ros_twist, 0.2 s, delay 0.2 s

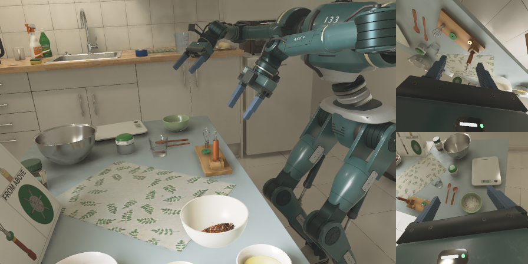R 506 -280 249, 77 16 -61, 20 -98 0, 110. L 463 82 168, 56 -12 -82, -14 96 -24, 70. Base. Camera 917 936 450, -33 -88 -34, -93 37 -5

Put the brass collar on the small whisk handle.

right_twist: {linear: {x: 0.000, y: 0.000, z: 0.000}, angular: {x: 0.00, y: 0.00, z: 0.00}}
right_gripper: {position: 0.110}
left_twist: {linear: {x: 0.007, y: 0.026, z: -0.001}, angular: {x: 0.31, y: -0.18, z: -0.44}}
left_gripper: {position: 0.070}
cmd_vel: {linear: {x: 0.000, y: 0.000}, angular: {z: 0.00}}
